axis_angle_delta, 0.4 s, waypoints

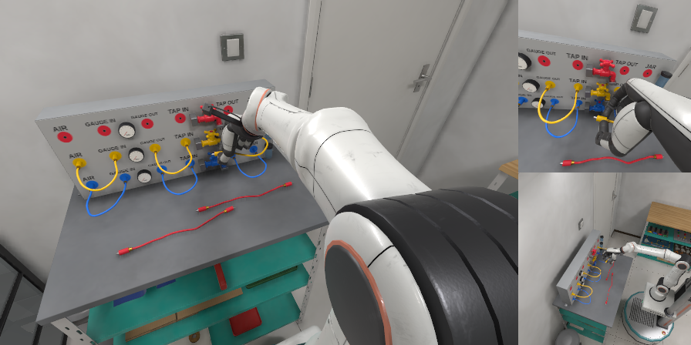R 630 -15 162, 23 37 -90, 93 -37 8, 0, tips 25 51 154, 26 79 156, 9 64 89, -14 61 79, -31 59 72. Base. Head -23 38. Camera 19 122 586, 72 -31 -62, -40 -92 0

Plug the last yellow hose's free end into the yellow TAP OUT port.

position: 4.8 -1.6 -0.5; rotation: 0.22 0.09 -0.97 25.5; thumb: 0.2 1.1 -0.5; index: 0.2 -1.2 -0.6; middle: 0.0 0.0 0.1; ring: 0.0 0.0 0.0; little: 0.1 0.0 0.0
base: 0.0 0.0 0.0
